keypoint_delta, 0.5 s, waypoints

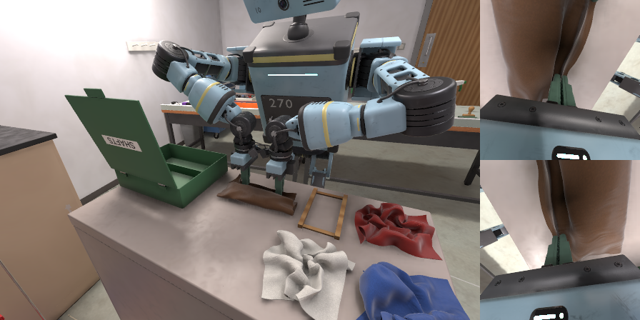R 1 407 658, 0 100 0, -47 0 -88, 2. L 107 407 592, 1 100 0, 48 0 88, 2. Base. Camera 420, -2 44 90, 100 5 0

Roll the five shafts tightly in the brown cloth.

R497502497503500503499500495 L499503497497500495501500503
